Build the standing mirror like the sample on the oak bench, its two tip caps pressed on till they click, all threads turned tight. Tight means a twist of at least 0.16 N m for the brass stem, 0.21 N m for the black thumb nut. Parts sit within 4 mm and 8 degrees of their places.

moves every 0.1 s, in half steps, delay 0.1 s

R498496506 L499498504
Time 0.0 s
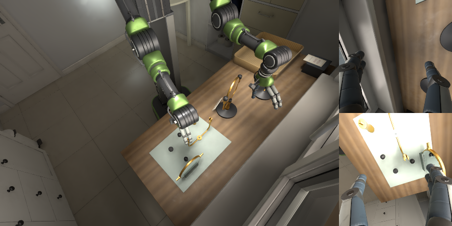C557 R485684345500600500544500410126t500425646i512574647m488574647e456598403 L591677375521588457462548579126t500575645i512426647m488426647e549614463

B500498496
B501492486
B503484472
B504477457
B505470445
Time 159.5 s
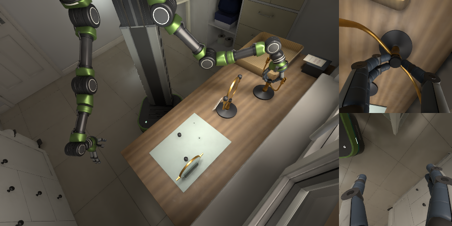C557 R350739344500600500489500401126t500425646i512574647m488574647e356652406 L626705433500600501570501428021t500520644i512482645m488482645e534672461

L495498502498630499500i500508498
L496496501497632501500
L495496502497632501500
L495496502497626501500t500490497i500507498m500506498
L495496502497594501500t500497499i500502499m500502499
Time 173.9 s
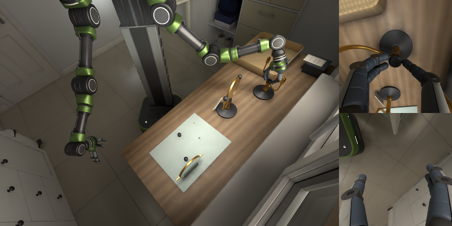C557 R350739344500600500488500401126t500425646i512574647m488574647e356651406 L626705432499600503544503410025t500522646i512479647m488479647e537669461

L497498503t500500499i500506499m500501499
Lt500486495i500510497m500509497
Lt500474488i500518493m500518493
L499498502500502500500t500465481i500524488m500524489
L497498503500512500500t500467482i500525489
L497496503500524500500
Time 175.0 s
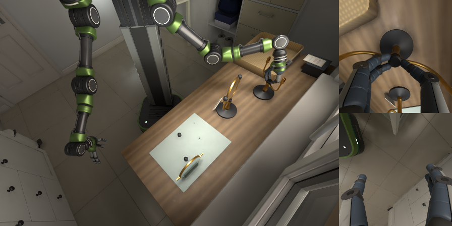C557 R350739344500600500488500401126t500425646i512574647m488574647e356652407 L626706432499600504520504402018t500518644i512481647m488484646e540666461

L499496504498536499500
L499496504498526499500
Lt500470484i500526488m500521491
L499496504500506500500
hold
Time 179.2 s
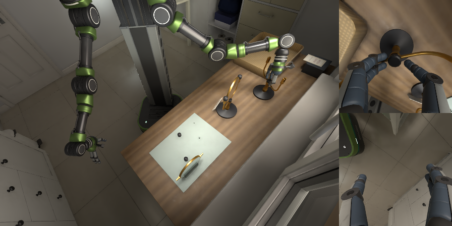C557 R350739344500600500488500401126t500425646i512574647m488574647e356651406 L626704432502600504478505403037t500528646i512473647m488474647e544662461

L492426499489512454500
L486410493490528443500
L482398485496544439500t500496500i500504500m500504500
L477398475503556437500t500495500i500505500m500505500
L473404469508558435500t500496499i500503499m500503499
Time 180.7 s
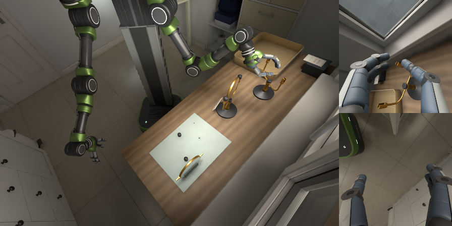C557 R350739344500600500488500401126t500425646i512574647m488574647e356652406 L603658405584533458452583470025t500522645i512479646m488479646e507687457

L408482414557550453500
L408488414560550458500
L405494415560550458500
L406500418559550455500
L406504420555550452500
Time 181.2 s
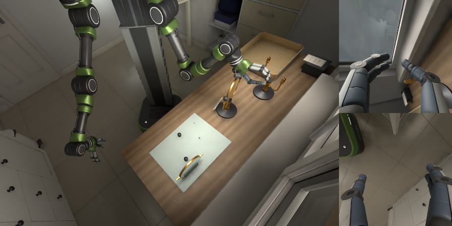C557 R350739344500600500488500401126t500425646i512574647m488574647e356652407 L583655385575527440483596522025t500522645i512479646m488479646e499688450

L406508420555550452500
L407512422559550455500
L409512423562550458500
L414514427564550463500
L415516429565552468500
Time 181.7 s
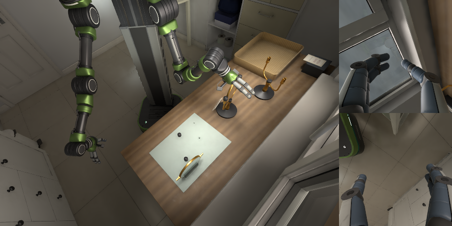C557 R350739344500600500488500401126t500425646i512574647m488574647e356652407 L562658367560534427529575559025t500522645i512479646m488479646e491688445

L418518432565552472500
L419520435566554477500
L425518437566554481500
L426518440569556486500
L428520440568558488500
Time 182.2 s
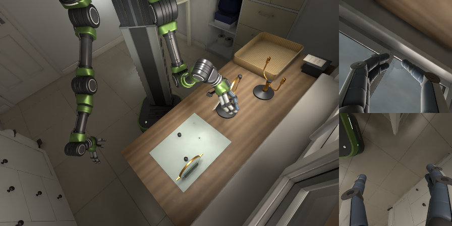C557 R350739344500600500488500401126t500425646i512574647m488574647e356652407 L545663352540560431566534567025t500522645i512479646m488479646e489684433

L430520441565560489500
L429522443563562491500
L431524443562564492500
L429526443559566496500
L427528442558568497500
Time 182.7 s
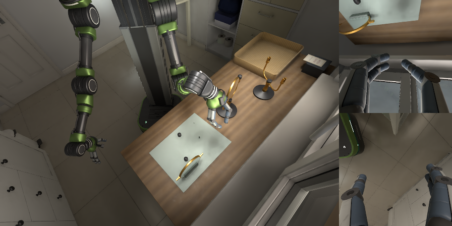C557 R350739344500600500488500401126t500425646i512574647m488574647e356652407 L529668339518587455592501538025t500522645i512479646m488479646e487677419

L425530441554572498500
L422532438549574499500
L418538437543576498500
L414542433537580498500
L410548432530582500500
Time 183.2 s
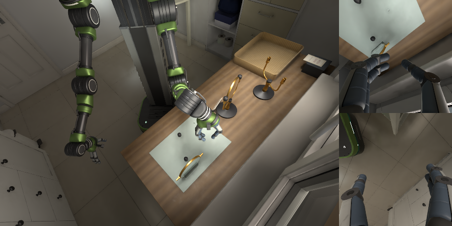C557 R350740344500600500488500401126t500425646i512574647m488574647e356652407 L510677325503599489597494477025t500522645i512479646m488479646e482669408

L409552429521582501500
L416552432515574501500
L429548436506566500500
L451538448502548501500
L471528462499532502500
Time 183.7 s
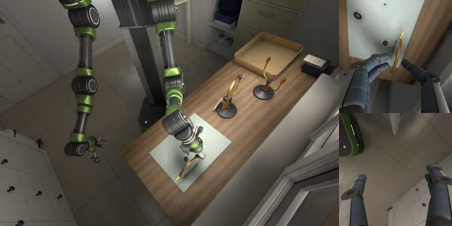C557 R350740344500600500488500401126t500425646i512574647m488574647e356652407 L494687312501600501574500433025t500522645i512479646m488479646e477664403

L487516478497516501500
hold
hold
hold
L501498503500500500500
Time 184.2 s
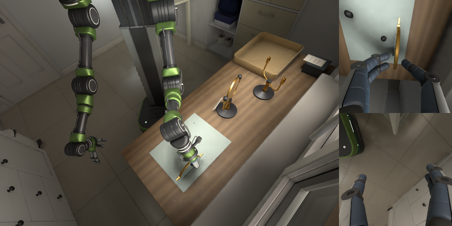C557 R350740344500600500488500401126t500425646i512574647m488574647e356652407 L492691307501600500567500425025t500522645i512479646m488479646e477663403

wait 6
L501498503
hold
hold
L501510503
L503522503499500502500
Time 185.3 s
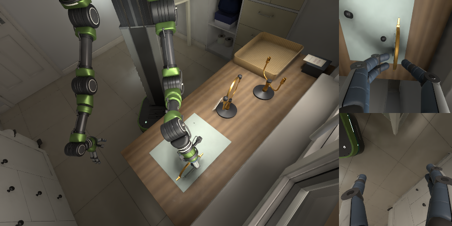C557 R350740344500600500488500401126t500425646i512574647m488574647e356652407 L492691307501600500567500425025t500522645i512479646m488479646e477663402

L503536503
L501542503
L499540502
L499532502
hold
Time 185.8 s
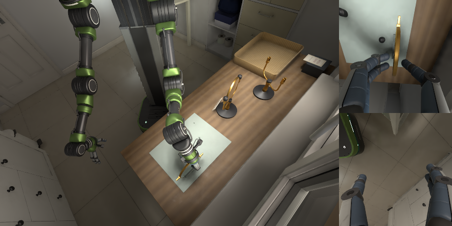C557 R350740344500600500488500401126t500425646i512574647m488574647e356652407 L493699307500600500567500425025t500522645i512479646m488479646e477665404

hold
L499500502
Lt500496500i500503500m500503500
Lt500495500i500504500m500504500
Lm500504500
Lt500495500i500504500m500504500
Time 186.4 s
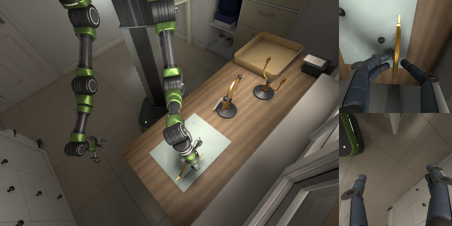C557 R350740344500600500488500401126t500425646i512574647m488574647e356652407 L493700307500600500567500425019t500518645i512482646m488482646e477666405

Lt500495500i500504500m500504500
Lt500495500m500504500
Lt500495500i500504500m500504500
Lt500495500i500504500m500504500
Lt500501500m500499500
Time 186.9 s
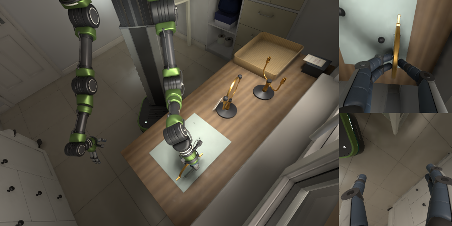C557 R350740344500600500488500401126t500425646i512574647m488574647e356652407 L493700307500600500567500425008t500512646i512486646m488487647e477666405

Lt500497498i500501499m500502499
Lt500492496i500504498m500506498
Lt500487494i500507497m500509496
Lt500487495i500509497m500510497
Lt500489495m500510496
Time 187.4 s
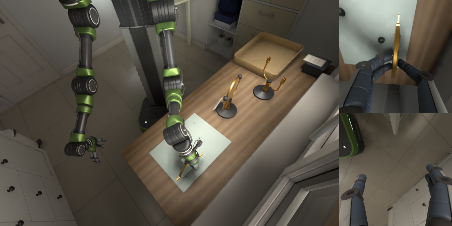C557 R350740344500600500488500401126t500425646i512574647m488574647e356652407 L493700307500600500567500425005t500510645i512487646m488488646e477666405

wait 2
L499478502
L499456502
L499432502498498499500
L502420505
L515420518500496500500
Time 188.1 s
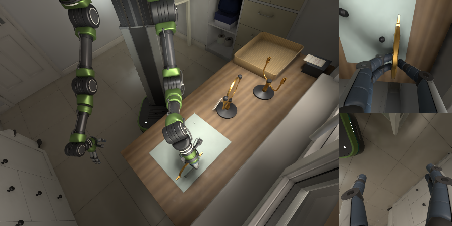C557 R350740344500600500488500401126t500425646i512574647m488574647e356652407 L493694307500600500567500426005t500510645i512487646m488488646e477664403

L533430533500494500500
L556440556500490500500
L576446574499486502500
L590450587499484502500
L594456593501482503500
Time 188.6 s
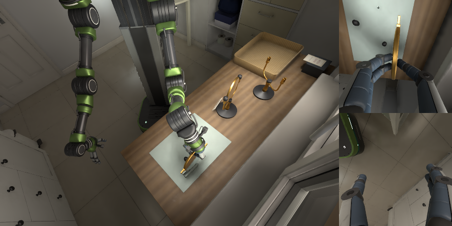C557 R350740344500600500488500401126t500425646i512574647m488574647e356652407 L503680317499600499572500430005t500510645i512487646m488488646e483666406

L597462596502482501500
L597466596502480501500
L599468597500480500500
L599468597499480502500
L599472597499480502500t500490496i500510496
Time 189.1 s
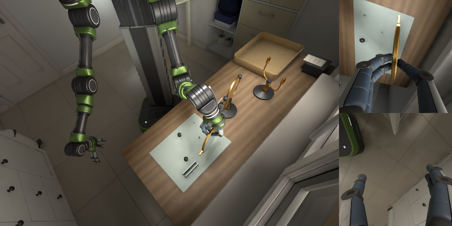C557 R350740344500600500488500401126t500425646i512574647m488574647e356652407 L524672337498600499581501441005t500510645i512487646m488488646e493671414

L599472597499480502500
L599474597500478500500
L599474597500478500500
L599476597500478500500
L599476597499478502500
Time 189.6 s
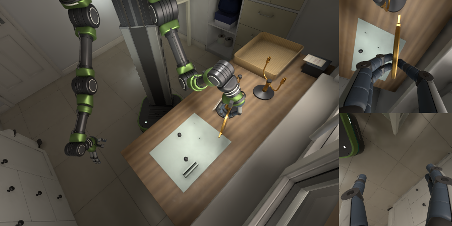C557 R350739344500600500488500401126t500425646i512574647m488574647e356652407 L546667358497600497589501455005t500510645i512488646m488488646e504673421

L598478599499478502500
L598478599499478502500
L598478599500478500500
L598478599500478500500
L597480598500480500500
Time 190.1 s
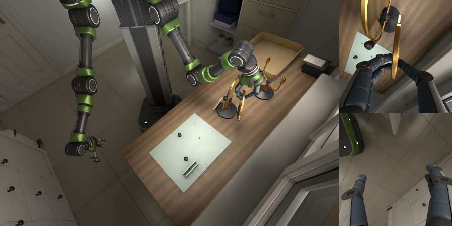C557 R350739344500600500488500401126t500425646i512574647m488574647e356652407 L570663380496600496596502471005t500510645i512488646m488488646e516672429

L598482599500480500500
L599482597499480502500
L599482597498478499500
L598482599498478499500
L597484598498480499500
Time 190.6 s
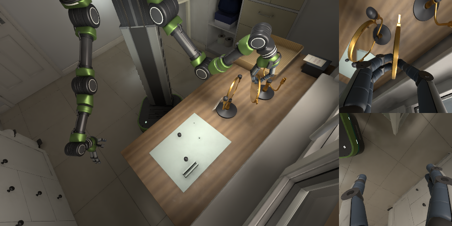C557 R350739344500600500488500401126t500425646i512574647m488574647e356652407 L590660399496600495599503485005t500510645i512488646m488488646e529668437

L598484599498482499500
L598486599498482499500
L598488599500482500500
L597490596500482500500
L587496589500484500500
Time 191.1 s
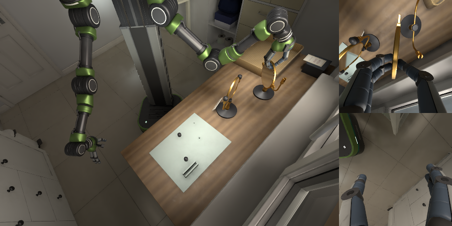C557 R350739344500600500488500401126t500425646i512574647m488574647e356652407 L612658420496600494600504499005t500510645i512488646m488488646e541662447

L576500578498486499500
L555506560
L538510541499494497500
L520506522
hold
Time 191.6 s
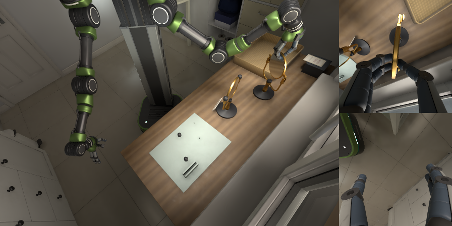C557 R350739344500600500488500401126t500425646i512574647m488574647e356652406 L626660433496600493600504507005t500510645i512488646m488488646e546658454

hold
L497496503
hold
hold
hold
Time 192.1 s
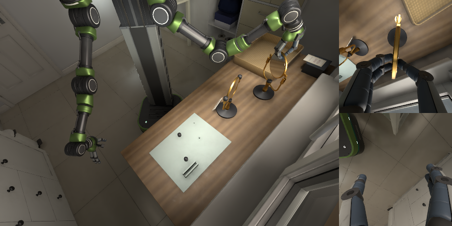C557 R350739344500600500488500401126t500425646i512574647m488574647e356652406 L626660434497600493600503508005t500510645i512488646m488488646e546658454

hold
hold
hold
hold
L497496503
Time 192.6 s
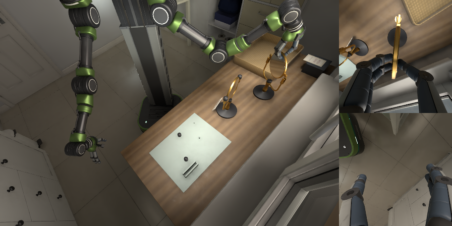C557 R350739344500600500488500401126t500425646i512574647m488574647e356652406 L626660434497600493600503508005t500510645i512488646m488488646e546658454

hold
hold
L497496501500498500500
L497496501500496500500
L498496499500496500500
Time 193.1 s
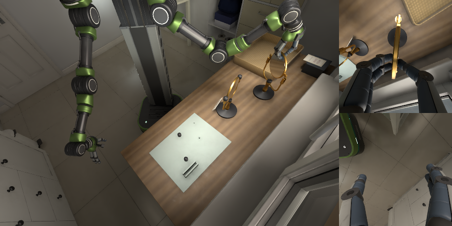C557 R350739344500600500488500401126t500425646i512574647m488574647e356652406 L626660434497600493600503509005t500510645i512488646m488488646e545658454

L498498499500494500500
L498500499
L497504501
L497506501
L497506503
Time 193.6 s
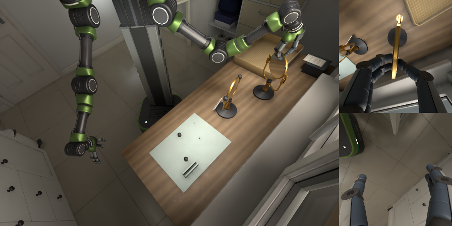C557 R350739344500600500488500401126t500425646i512574647m488574647e356652406 L626661433497600493599503511005t500510645i512488646m488488646e545659453

L499504504
L498504506
L497502508
L497502508
L498502506
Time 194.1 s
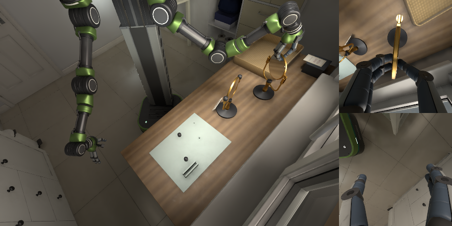C557 R350739344500600500488500401126t500425646i512574647m488574647e356652406 L626663434497600493599504511005t500510645i512488646m488488646e544660454

L499504504
L497506501
L497506501502500501500t500490496i500510495
L498508499504500499500
L499508497506500500500
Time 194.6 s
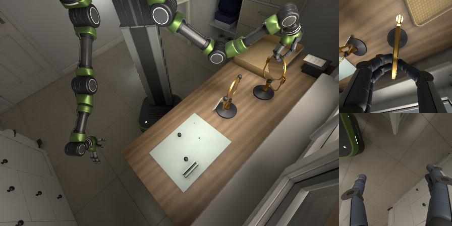C557 R350739344500600500488500401126t500425646i512574647m488574647e356652406 L626665434497600493599504511005t500510645i512488646m488488646e544660454

L498510495
L497508497504500499500
L498508499
L497508501
L497508503
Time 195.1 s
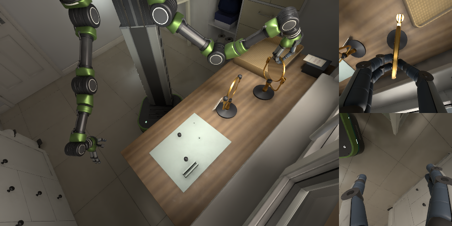C557 R350739344500600500488500401126t500425646i512574647m488574647e356652406 L626667433497600497599503511005t500510645i512488646m488488646e543661453

L497508503
L497506503500500500500
hold
hold
hold
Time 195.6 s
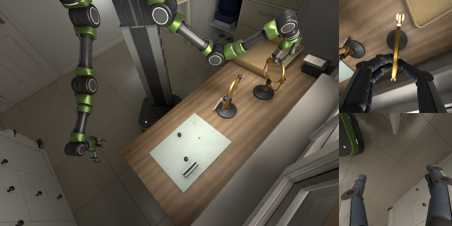C557 R350739344500600500488500401126t500425646i512574647m488574647e356652406 L626669433497600497599503511005t500510645i512488646m488488646e542662453

L499500502t500495498i500505498m500505498
Lt500500501i500501500m500501500
Lt500502500i500499500m500498500
Lt500503500i500497500m500497500
Lt500503499i500496500m500496500
Lt500509500i500492500m500493500
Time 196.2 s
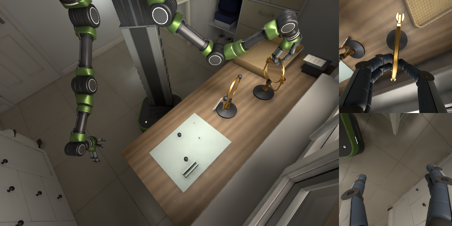C557 R350739344500600500488500401126t500425646i512574647m488574647e356652406 L626669433497600497599503511010t500513645i512486646m488486646e542662453

Li500494500
L497496503
Li500499501
Lt500501500
L499488502
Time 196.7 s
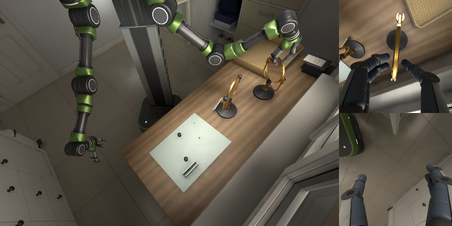C557 R350739344500600500488500401126t500425646i512574647m488574647e356652406 L626669433497600497599503511025t500522646i512479647m488479646e542662453

L499468502
L496444501
L492426499
L478418490
L456416476499500497500
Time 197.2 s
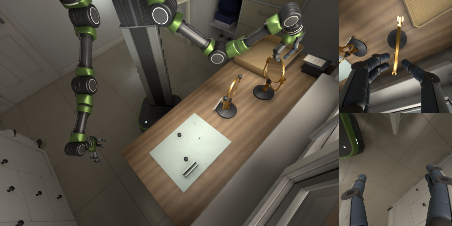C557 R350739344500600500488500401126t500425646i512574647m488574647e356652406 L625659432497600497599503511025t500522646i512479647m488479646e546657451

L429424460498500493500t500505500i500495500m500495500
L404438447497502490500
L389454441494504487500i500495500
L380470438493506485500t500502500
L376484437492508482500
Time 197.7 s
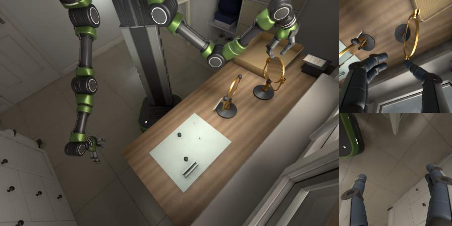C557 R350739344500600500488500401126t500425646i512574647m488574647e356652406 L606646421506600494599495510035t500527646i512474647m488474646e540661444

L374496436492508482500
L374504438491510484500
L375512438490510488500
L375520438491510490500
L377526441491510495500
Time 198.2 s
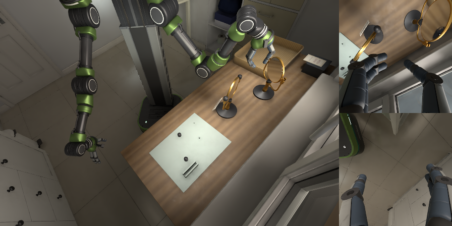C557 R350739344500600500488500401126t500425646i512574647m488574647e356652407 L580647407517598486599483504036t500527646i512474647m488474646e522673437

L377532441492510497500
L380538444494510500500
L382542445497512503500
L384546446498512506500
L384550446500512506500
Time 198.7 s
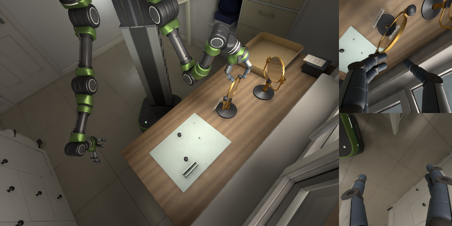C557 R350739344500600500488500401126t500425646i512574647m488574647e356652407 L554656394516597481598483496036t500527646i512474647m488474646e504681435

L385556446502510507500
L387560447503510510500
L388562450505512510500
L390566450507512511500
L393570453509512510500
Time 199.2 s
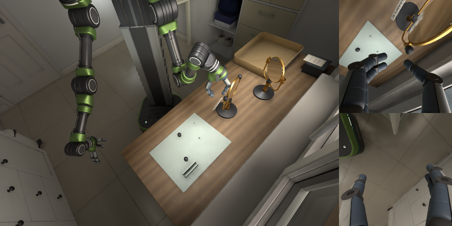C557 R350739344500600500488500401126t500425646i512574647m488574647e356652407 L529669382509598483599489488036t500527646i512474647m488474646e488687439

L395574454509510510500
L397578455510510508500
L399582455510510508500
L400584458513510507500
L403588461513508507500
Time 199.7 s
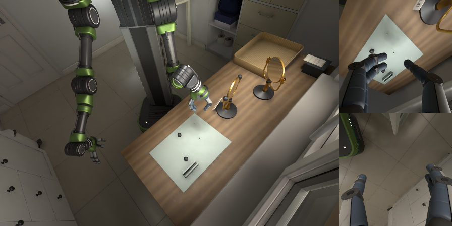C557 R350739344500600500488500401126t500425646i512574647m488574647e356652407 L505688371502600492598496479036t500527646i512474647m488474646e478690444

L405592462511508504500
L409596463509506503500
L412600466508506503500
L421596472506504502500
L432590476504502501500
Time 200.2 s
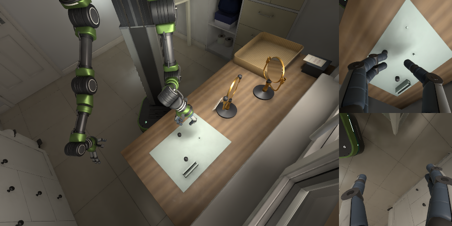C557 R350740344500600500488500401126t500425646i512574647m488574647e356652407 L487707364501600499597499475036t500527646i512474647m488474646e473690446

L447574481
L462558487501500503500
L477538494
hold
hold
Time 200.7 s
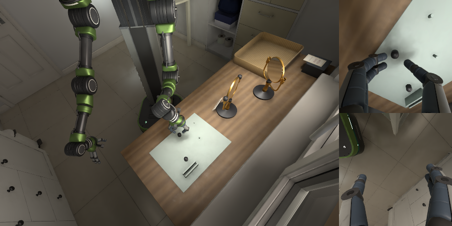C557 R350740344500600500488500401126t500425646i512574647m488574647e356652407 L479720361500600501597500475036t500527646i512474647m488474646e471691447

hold
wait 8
L502500501
hold
hold
hold
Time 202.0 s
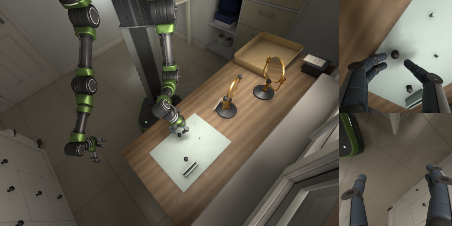C557 R350739344500600500488500401126t500425646i512574647m488574647e356652407 L480720361500600500597501475036t500527646i512474647m488474646e471691447

L502510501
L504524499
L504540501499500497500
L502548501
L499546502
L499536502
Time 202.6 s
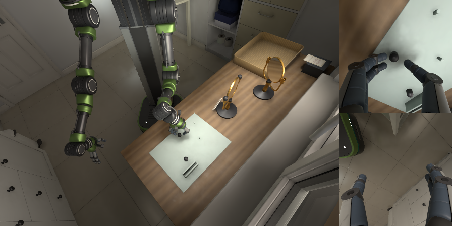C557 R350739344500600500488500401126t500425646i512574647m488574647e356652407 L480727360501600500597499475036t500527646i512474647m488474646e471691449

hold
hold
L499500502
Lt500495500i500505500m500504500
Lm500505500
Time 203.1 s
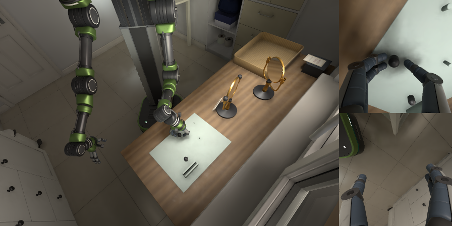C557 R350740344500600500488500401126t500425646i512574647m488574647e356652407 L480730360501600500597499475034t500526646i512475647m488475646e471691450

Lt500495500i500506500
Lt500495500i500506500m500505500
Lt500495500i500506500m500505500
Lt500495500i500506500m500505500
Lt500495500i500506500m500505500
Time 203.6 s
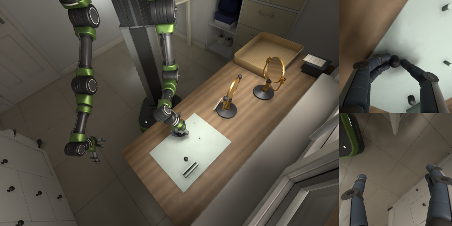C557 R350739344500600500488500401126t500425646i512574647m488574647e356652407 L480730360501600500597499475017t500518646i512484647m488483647e471691450

Lt500499500i500501500m500505500
Lt500498499i500502499m500501500
Lt500486494i500511495m500509496
Lt500475488i500519492m500517493
Lm500517493
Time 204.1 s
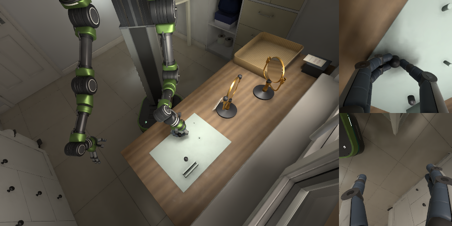C557 R350740344500600500488500401126t500425646i512574647m488574647e356652407 L480730360501600500597499475013t500515645i512485647m488485646e471691450

Lt500479490i500519492m500517493
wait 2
L502480501
L506462500
L522440497
L544430497500498500500
